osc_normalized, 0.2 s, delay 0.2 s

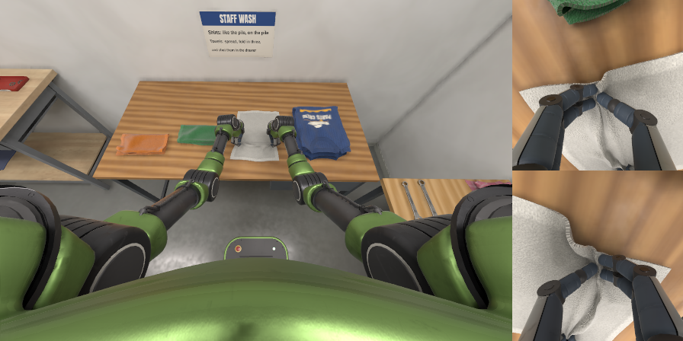R 700 -101 838, -2 -1 -100, -91 -42 2, 1, tips 0 -8 142, 12 9 144, -12 9 144. L 707 102 837, -2 1 -100, 90 -45 -2, 0, tips 0 8 142, 12 -9 144, -12 -9 144. Base. Head 0 63. Camera 97 0 1663, 45 0 -89, 0 -100 0

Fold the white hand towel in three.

[-0.009, 0.001, 0.028, 0.000, 0.000, 0.000, 1.00, 0.000, 0.000, 0.000, 0.000, 0.000, 0.000, 0.000, 0.000, 0.000, -0.005, 0.001, 0.032, 0.000, 0.000, 0.000, 1.00, 0.000, 0.000, 0.000, 0.000, 0.000, 0.000, 0.000, 0.000, 0.000, 0.000, 0.000, 0.000, 0.000, 0.000]
